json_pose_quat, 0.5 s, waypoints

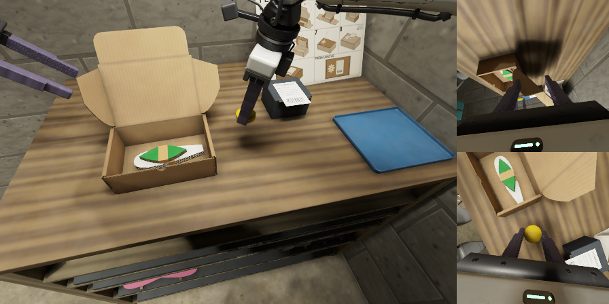R 536 -68 946, 9 20 -98, 92 -38 0, 46. L 593 337 1005, 20 -67 -72, 98 17 11, 66. Base. Head -3 50. Camera 147 -4 1263, 64 -3 -77, -5 -100 0
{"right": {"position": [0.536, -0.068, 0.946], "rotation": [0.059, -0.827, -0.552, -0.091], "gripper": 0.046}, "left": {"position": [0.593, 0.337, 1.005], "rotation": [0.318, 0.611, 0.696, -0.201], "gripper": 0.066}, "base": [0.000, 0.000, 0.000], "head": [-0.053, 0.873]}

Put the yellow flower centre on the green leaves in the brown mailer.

{"right": {"position": [0.501, 0.122, 0.940], "rotation": [0.084, -0.656, -0.747, -0.076], "gripper": 0.034}, "left": {"position": [0.593, 0.336, 1.005]}, "head": [-0.051, 0.872]}
